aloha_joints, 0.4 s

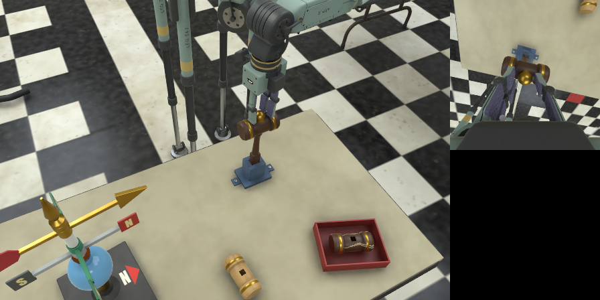R joints -41 114 71 112 61 97 90, 603 -152 1006, 0 1 -100, 22 -98 -1, 37. Torso joints 619. Base. Camera 1127 -529 1657, -55 30 -78, 46 89 1
[-0.708, 1.982, 1.244, 1.959, 1.065, 1.697, 1.571, 0.31, 0.619, 0.000, 0.000, 0.000]

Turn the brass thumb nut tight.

[-0.710, 1.978, 1.240, 1.963, 1.068, 1.696, 0.715, 0.31, 0.618, 0.000, 0.000, 0.000]
